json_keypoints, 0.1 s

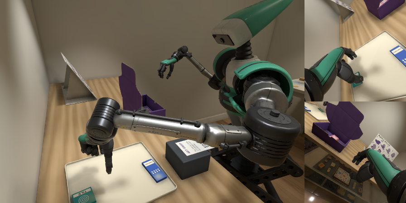R 448 -331 145, 20 21 -96, 73 63 28, 33, tips 15 23 124, 24 71 126, 6 71 125, -9 40 66, -22 39 60. L 542 455 105, 1 -1 -100, -66 75 -2, 71, tips 15 -4 124, 24 -89 125, 6 -90 125, -10 -40 66, -21 -39 60. Base. Camera 332 854 475, 15 -91 -39, -99 -17 1
{"right": {"points": [424.7, -355.8, 260.0, 429.2, -347.6, 137.5, 467.4, -314.7, 152.5], "thumb": [14.6, 23.0, 123.9], "index": [23.8, 70.7, 125.7], "middle": [6.0, 70.6, 125.3], "ring": [-9.5, 40.1, 65.9], "little": [-21.5, 39.2, 59.5]}, "left": {"points": [540.5, 456.3, 224.9, 512.0, 489.1, 104.2, 571.7, 421.0, 105.5], "thumb": [14.7, -3.9, 124.4], "index": [23.8, -89.2, 125.4], "middle": [6.0, -89.7, 125.4], "ring": [-9.7, -40.2, 66.1], "little": [-20.9, -38.7, 59.8]}, "base": [0.0, 0.0, 0.000]}

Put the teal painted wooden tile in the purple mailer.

{"right": {"points": [424.9, -356.0, 260.1, 429.5, -347.6, 137.7, 467.4, -314.9, 152.5], "thumb": [14.7, 22.6, 123.9], "index": [23.9, 70.8, 125.7], "ring": [-9.5, 40.1, 65.7], "little": [-21.2, 39.0, 59.6]}, "left": {"points": [563.2, 492.7, 208.5, 534.9, 526.6, 87.9, 595.5, 458.7, 89.0], "thumb": [14.8, -4.0, 124.4], "index": [23.8, -89.4, 125.3], "middle": [6.0, -89.2, 125.1], "ring": [-9.7, -40.2, 66.0], "little": [-20.7, -38.6, 59.9]}, "base": [-0.2, 0.0, 0.000]}
